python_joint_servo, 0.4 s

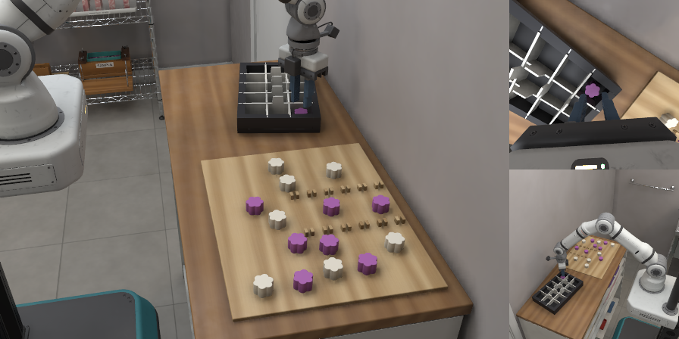R joints -9 48 88 0 44 -24, 661 91 71, 0 -1 -100, 54 -84 0, 28. Torso joints 544. Base. Camera 325 -1080 723, 15 80 -57, 98 -19 -1
arm.servo_j([-0.151, 0.838, 1.531, -0.007, 0.774, -0.412])
arm.gripper.move(0.028)
torso.move(0.544)
base.move(0.000, 0.000, 0.000)

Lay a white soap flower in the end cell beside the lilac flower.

arm.servo_j([-0.049, 0.709, 1.693, -0.008, 0.739, -0.323])
